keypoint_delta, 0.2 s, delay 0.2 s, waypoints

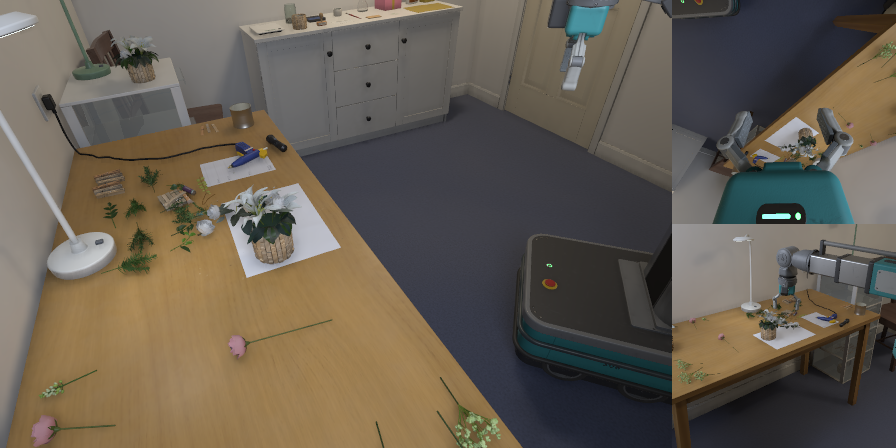R 316 206 576, 0 100 0, -38 0 -93, 70. Camera 576, -4 61 79, 100 6 0

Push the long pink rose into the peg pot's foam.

R486500493479501474517500524
